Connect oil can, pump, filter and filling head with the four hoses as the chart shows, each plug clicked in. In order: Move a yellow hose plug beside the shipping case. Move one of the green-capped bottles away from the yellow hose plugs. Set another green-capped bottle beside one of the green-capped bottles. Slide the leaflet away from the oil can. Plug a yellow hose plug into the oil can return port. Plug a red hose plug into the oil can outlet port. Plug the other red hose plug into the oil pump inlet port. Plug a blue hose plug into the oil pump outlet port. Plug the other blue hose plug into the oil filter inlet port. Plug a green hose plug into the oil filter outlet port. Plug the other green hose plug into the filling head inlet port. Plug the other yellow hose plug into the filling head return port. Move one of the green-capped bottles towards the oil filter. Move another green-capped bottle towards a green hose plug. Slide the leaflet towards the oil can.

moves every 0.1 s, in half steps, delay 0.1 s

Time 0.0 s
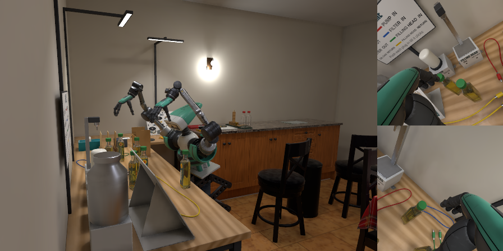C509 R393544682500600500416501446096t515488623i521606624m504606625r487607622l472604602e420552758 L463546610500600500584500553096t515512623i521394624m504394625r487393622l472396602e536561608

hold
R501496501 L501496501
R503486503e503490500 L503486503e490496496
R506472503499500501500e504478501 L504474504499500501500e487488493
R507460504e507464504 L506462503e490476496
R507456504e509456503 L507456504e493466499
R503448503e514450500 L504448504e493458502
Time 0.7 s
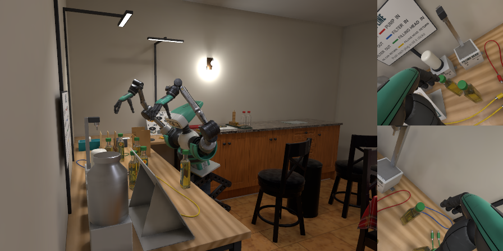C509 R394538682500600500416500446096t515488623i521606624m504606625r487607622l472604602e422545759 L464540611499600500584501554096t515512623i521394624m504394625r487393622l472396602e534556608

R501442501e518444495 L501442501e492452506
R500442500e518446495 L500444500500500500500e490452507
R500450500e516448501 L500450500e497456506
R500456500e513450504 L500456500e502456504
R500454500e514450502 L500454500e502454507
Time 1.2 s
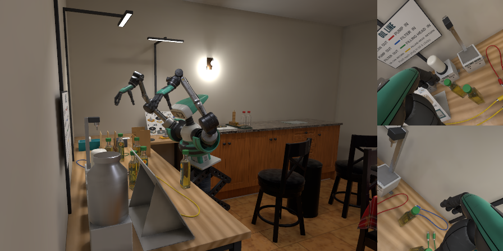C509 R394524682500600500416500446096t515488623i521606624m504606625r487607622l472604602e427532758 L464526611499600500584501554096t515512623i521394624m504394625r487393622l472396602e533544610

R500454500e513452501 L499454501e502456507
R500456500e513452501 L500454500e502456507
R500456500e513452501 L499456499e500458506
R497454500e514452500 L499454499e499456507
R497452500e516452498 L497454500e499456507
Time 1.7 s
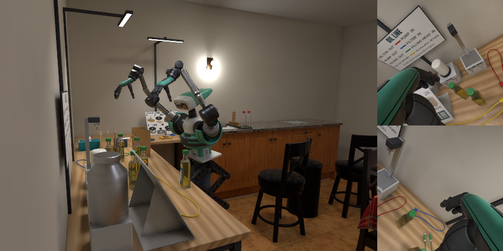C509 R394512682500600500416500446096t515488623i521606624m504606625r487607622l472604602e430519758 L464514611499600500584501554096t515512623i521394624m504394625r487393622l472396602e532533611

R499456499e513454501 L500456500e500458506
R500454500e513452498 L500454500e499458507
R500456500e513452498 L499454499e499456507
R499456499e513454498 L499456499e499458507
R499460499e510456498 L499460499e500460506
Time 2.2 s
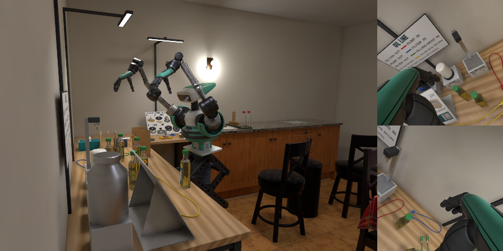C509 R394501682500600500416500446096t515488623i521606624m504606625r487607622l472604602e434507757 L464502611499600500584501554096t515512623i521394624m504394625r487393622l472396602e532521613

R499458499e511456497 L499458499e500458506
R497458500e511456497 L497458500e499458507
R497458500e511456497 L499460501e499460507
R499462499e508458497 L499462501501500499500e499462504
R499464499e508460497 L499462499e499462504
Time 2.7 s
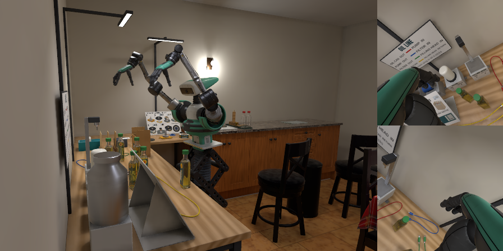C509 R393490682500600500416500446096t515488623i521606624m504606625r487607622l472604602e436496756 L463492611499600500584501554096t515512623i521394624m504394625r487393622l472396602e532511615

R499466499e507462498 L497464497e500464503
R497472500e501466501 L499472499e503470500
R499482499e497476503 L499484499e506480497
R497492500501500499500e499488501
R499500501 L499500499
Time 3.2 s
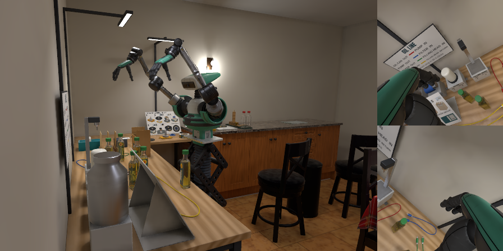C509 R393484682500600500416500446096t515488623i521606624m504606625r487607622l472604602e437489757 L463485610500600500584500554096t515512623i521394624m504394625r487393622l472396602e532505615

hold
hold
hold
hold
hold
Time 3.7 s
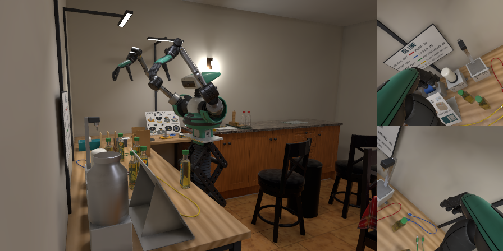C509 R392484682501600500416501446096t515488623i521606624m504606625r487607622l472604602e437489756 L463486610500600500584500554096t515512623i521394624m504394625r487393622l472396602e532505615

Li501500500r500508501l500501501
Li502500500m501500500r500538496l502520507
Lm502500500r502563471l505552499
Li502500500r502555450l507563472
Lr502529450l505543453
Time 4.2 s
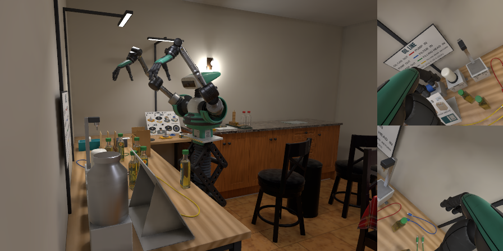C509 R393484682501600500416501446096t515488623i521606624m504606625r487607622l472604602e437489756 L463485610500600500584500554096t515512623i523394624m505394625r488445608l475432608e532505615

Lr501506474l502516460
Ll500501483
Lr501500498l501500497
R499514513 L499522504t500495501i500509501m500506500r500500496l501499497e513508493
R495542534 L495562511t500489501i500514501m500511500e541524481
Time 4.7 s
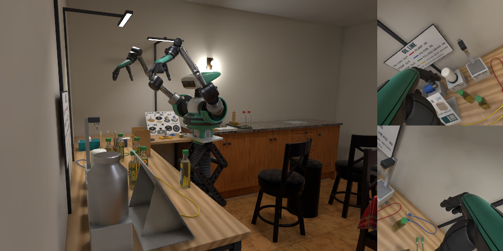C509 R393484682501600500416501446096t515488623i521606624m504606625r487607622l472604602e436489758 L463486610500600500584500554096t515512623i524395624m506394625r490460569l479462563e533505615

R491566553500502500500 L490594516501498501500t500489501i500514501m500512500r500500498e553540473
R490572562 L489604520t500487500i500511500m500512500l500500499e549546475
R490572562 L489608520501498501500t500487500i500511500m500512500
R492570561 L491608519501498501500t500487500i500511500m500512500
R493568560 L491606519t500487500i500511500m500512500
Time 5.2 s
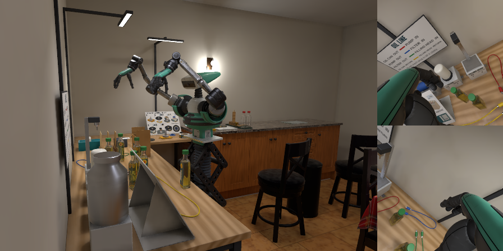C509 R390502697500600500415500447096t515488623i521606624m504606625r487607622l472604602e427501780 L460513615499600500584501555061t515492624i524418626m506414625r490460566l479461560e545517609

R492568561500500500500 L490604516501498501500t500488500i500512500m500512500
R492568564500502500500 L489606517501498501500t500490500i500505500m500512500
R490568565 L489606520501498501500t500492500i500506500m500505500
R490568565 L489606520t500498500m500505500
R490566565 L491606519503498503500t500497500
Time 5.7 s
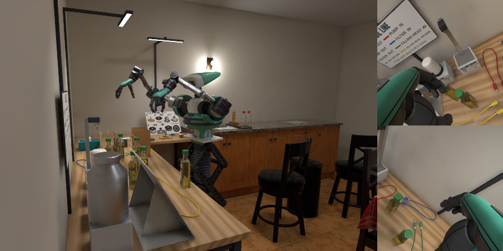C509 R388518711499600500415499448096t515488623i521606624m504606625r487607622l472604602e426513799 L457537619498600501583501556035t515478624i524428626m506428625r490460566l479461560e551528607

R490564568501502499500 L489606517t501490498i499506498m500507498r500500499l500500499
R490564568 L491606519501498501500t500499500i500501500m501501500r500499500
R490562571 L491606519501498501500t500501500i500499500r500499500
R490560571 L489606520501498501500t499504501r500500501
R489556575500502500500 L488606519501498501500i500499500m500499500e500524500
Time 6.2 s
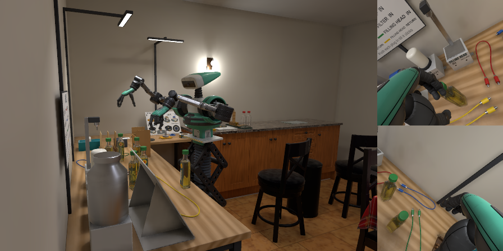C509 R385536730500600500414500449096t515488623i521606624m504606625r487607622l472604602e433524816 L454567624497600503582501558031t515476624i524430625m507431625r490459566l478461559e554536606

R488552577 L488606522500498503500l500500501
R488544580500502500500 L489606520500498503500
R488534585 L488606522500498503500
R490524568500502500500 L486604520
R495510537 L488604522501498501500
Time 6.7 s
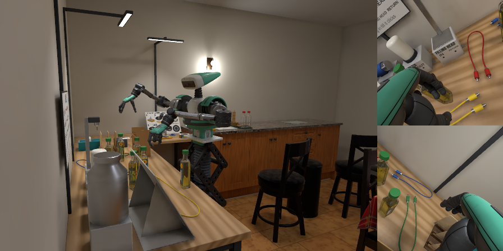C509 R382546749499600500413499450096t515488623i521606624m504606625r487607622l472604602e445531830 L451592629495600503581502559031t515476624i524430625m507430625r490460567l478461560e551545607

L488606522503496503500e478536506
L485604522502496504500
R500500497 L485594522500496506500
L491582519503496506500
L496554513503496506500
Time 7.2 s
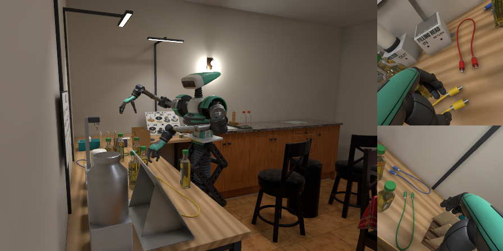C509 R382547751499600500413499450096t515488623i521606624m504606625r487607622l472604602e446532831 L448617635493600504579503561031t515476624i524430625m507430625r490460567l478461560e545555609

L500526506
L500504500500498503500
L500500500
L500498500
L499500499
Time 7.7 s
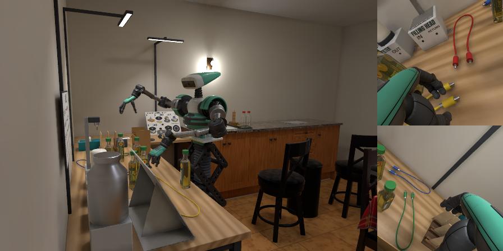C509 R382547751499600500413499450096t515488623i521606624m504606625r487607622l472604602e445532831 L447623636490599505578504562031t515476624i524430625m507430625r490460567l478461560e545557610

L494512486499500499500
L491524475496500496500
L491534472496500496500
L492534479497500497500
L496532490e492506503
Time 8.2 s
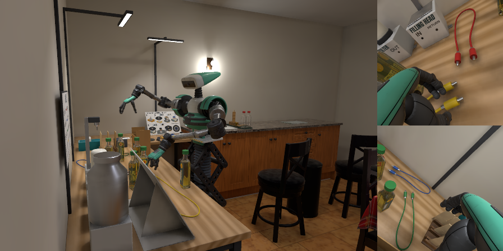C509 R382547751499600500413499450096t515488623i521606624m504606625r487607622l472604602e445532831 L446629631493600503578504562031t515476624i524430625m507430625r490460567l478461560e544558610

L500528497e492506503
L500524500499500501500
L500520500
L500510500
hold
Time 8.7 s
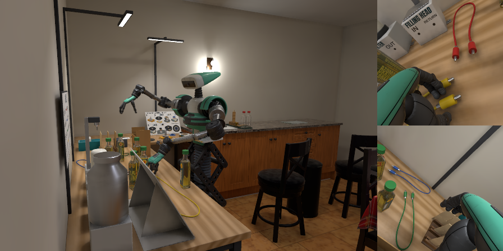C509 R382547751499600500413499450096t515488623i521606624m504606625r487607622l472604602e445532831 L445633631492600502578505562031t514476624i524430625m506430625r490460567l478461560e542560611

Lt501500500
Lt501500500
hold
hold
L501502501499502499500
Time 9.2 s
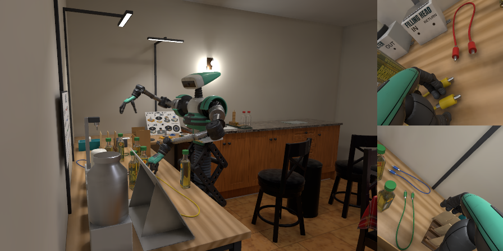C509 R382547751499600500413499450096t515488623i521606624m504606625r487607622l472604602e445532831 L445633631492600502578504562031t514476624i524430625m506430625r490460567l478461560e542560611

L502496504t501498500i500502500m500502500
Lt500496500i500505500m500504500
Lm500504500
Lt500496500i500505500m500504500
Lt500497500i500505500m500504500
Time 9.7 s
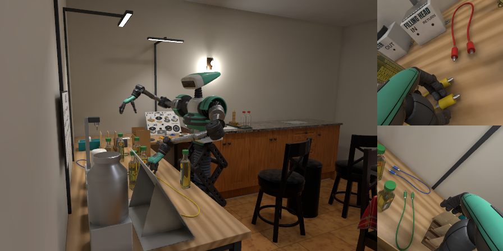C509 R382547751500600500413499450096t515488623i521606624m504606625r487607622l472604602e445532831 L446633631493600502579504562022t515472624i524435625m506435625r490460567l478461560e542560611

L500498500500502500500t500497500i500505500m500504500
Lt500497500i500505500m500505500
Lt500497500i500505500m500505500
Lt500499500i500501500m500505500
Lt500501500m500502500
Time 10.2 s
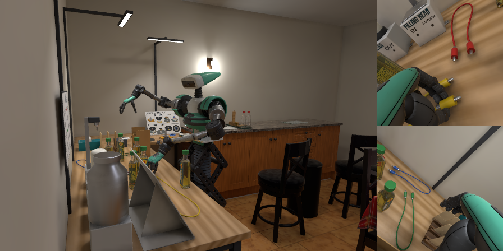C509 R382547751499600500413499450096t515488623i521606624m504606625r487607622l472604602e445532831 L445633631493600502579504561014t515470624i524441626m506441625r490460567l478461560e542559611

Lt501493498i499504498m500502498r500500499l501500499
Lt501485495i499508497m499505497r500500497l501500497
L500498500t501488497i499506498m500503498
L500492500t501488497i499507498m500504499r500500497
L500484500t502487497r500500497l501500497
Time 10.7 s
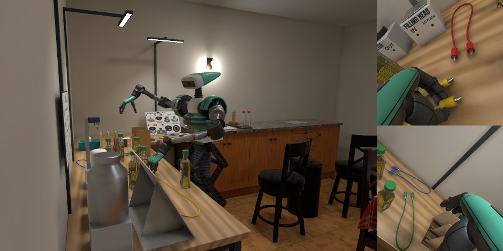C509 R382547751500600500413499450096t515488623i521606624m504606625r487607622l472604602e445532831 L446632631493600502579504561012t515468624i524441625m506441625r490460564l479461557e542559611

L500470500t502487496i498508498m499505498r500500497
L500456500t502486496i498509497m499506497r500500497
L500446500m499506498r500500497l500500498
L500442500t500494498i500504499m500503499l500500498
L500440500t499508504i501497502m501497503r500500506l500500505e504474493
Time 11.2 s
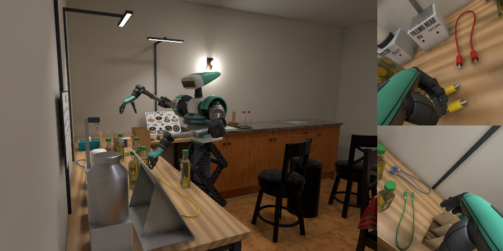C509 R382547751500600500413499450096t515488623i521606624m504606625r487607622l472604602e445532831 L445620631493600502579504561000t516457621i523447624m506448622r491460559l479461553e544556609

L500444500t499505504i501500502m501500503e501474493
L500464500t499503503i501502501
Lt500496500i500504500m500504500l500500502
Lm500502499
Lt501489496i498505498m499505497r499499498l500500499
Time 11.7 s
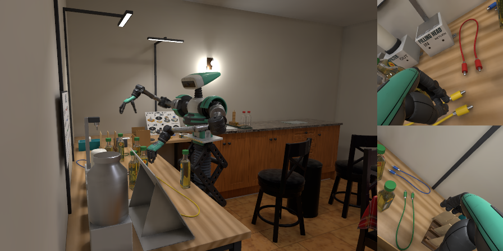C509 R382547751499600500413499450096t515488623i521606624m504606625r487607622l472604602e445532831 L445614631493600502579504561000t515460624i524449626m506449625r491460566l479461560e545552608

Lt502482493i498508496m499508496r500500497l500500497
L502508504t502485494i498507497m499506497r500500498l500500498
L502526513500502500500t501498498i500497499m500496499
L502544518500504500500t500514501i501484501m500485501r500500502l500500502
L502550521t500520501i501482501m501481501
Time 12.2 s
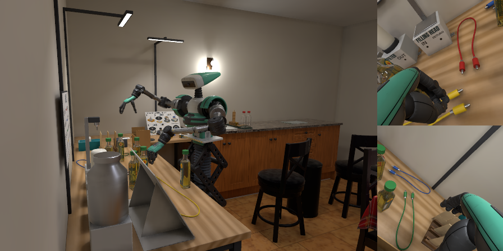C509 R382547751499600500413499450096t515488623i521606624m504606625r487607622l472604602e445532831 L446618633493600502580504560000t515458623i524446625m506446624r490460564l479461558e544554609

L503542517501502501500i500484501
L502520510501502501500
hold
hold
L501500501
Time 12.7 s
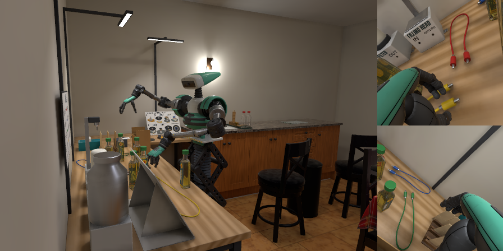C509 R382547751499600500413499450096t515488623i521606624m504606625r487607622l472604602e445532831 L446624636493600503581504559031t515476624i524430626m507430625r490460566l479461559e543557610

L500502500
L498510487
L497520475500502500500
L497528475
L498530484
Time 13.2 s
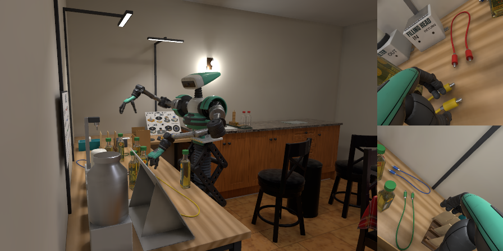C509 R382547751499600500413499450096t515488623i521606624m504606625r487607622l472604602e445532831 L445627632493600503581504558031t515476624i524430626m507430625r490460566l479461559e544557610

L498530493
L500526497
L500522500
L500518500
hold
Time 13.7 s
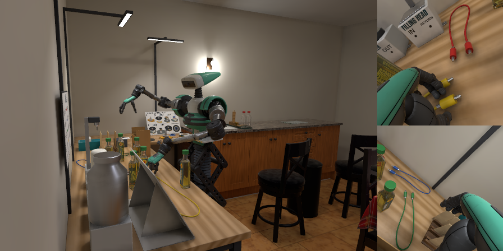C509 R382547751499600500413499450096t515488623i521606624m504606625r487607622l472604602e445532831 L445633631493600503581505558031t515476624i524430626m507431625r490460566l479461559e543560611

L501508501
hold
Lm499499501
Lt500500501
L501506501m500498501e496496499
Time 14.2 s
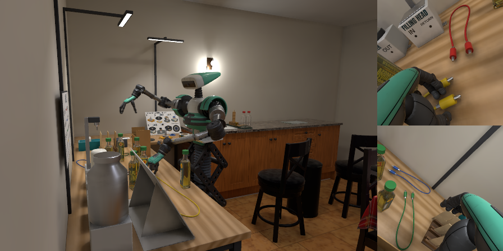C509 R382547751499600500413499450096t515488623i521606624m504606625r487607622l472604602e445532831 L445633631493600503581505558031t515476624i524430626m506431625r490460566l479461559e543560611

L500500503499502499500
L499498501t500496500i500506500m500505500
Lt500495500m500506500
Lt500494500i500506500
Lt500495500i500506500m500506500
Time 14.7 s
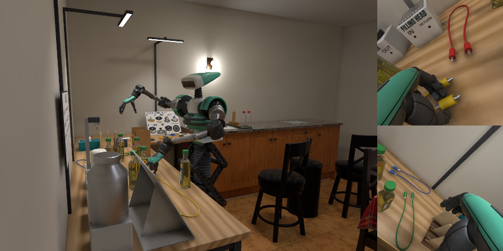C509 R382547751500600500413499450096t515488623i521606624m504606625r487607622l472604602e445532831 L445633631493600502582504557021t515471625i524436626m506435626r490460566l479461559e543559611

Lt500496500i500506500m500506500
Lt500495500i500506500m500506500
Lt500499500i500502500m500506500
Lt500496499i500504499m500502499
Lt501489496i499507497m500505497r500499499l500500499
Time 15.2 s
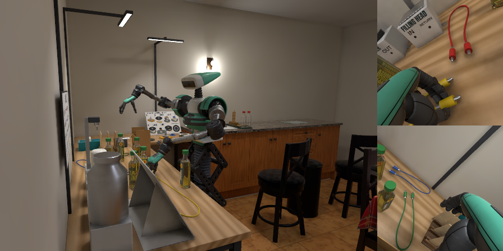C509 R382547751499600500413499450096t515488623i521606624m504606625r487607622l472604602e445532831 L445633631493600502582505557014t515469625i524440626m506441626r490460566l479461559e543559611

Lt502480493i498510496m500507495r500500497l501500497
L500496500t503478492i498511496m500509495
L500490500r500500497
L500478500r500500497l501500498
L500464500l500500498
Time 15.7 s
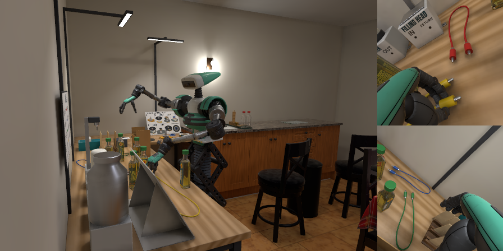C509 R382547751500600500413499450096t515488623i521606624m504606625r487607622l472604602e445532831 L445631631493600502582504557011t515467624i525441626m507441625r490460562l479461556e543558610

L500450500r500500497l500500498
L500444500r500500497l500500498
L500442500
L500440500i497511496r499499498l500499498
L501450499
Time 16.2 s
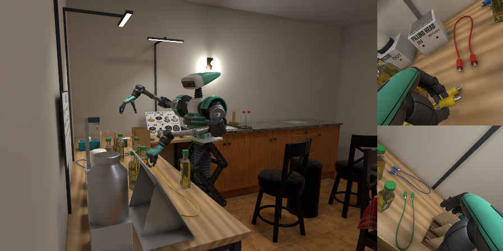C509 R382547751500600500413499450096t515488623i521606624m504606625r487607622l472604602e445532831 L445616631493600502582505557011t515467624i524441626m507441625r490460558l479460553e545554609

L500472500
Lm499508497r500499499l500499499e496490499
hold
L500500500
Lm499509496r500499499l500499499
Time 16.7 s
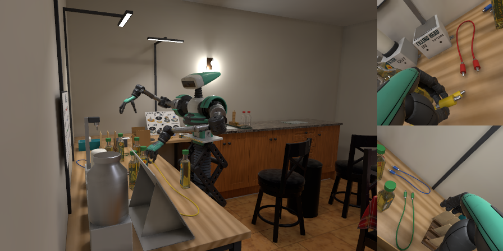C509 R382547751500600500413499450096t515488623i521606624m504606625r487607622l472604602e445532831 L445614631493600502582504557011t515467624i524441626m506441625r490459557l478459552e545552608

hold
L500500503
L498502531
L496506568500504500500
L494510594
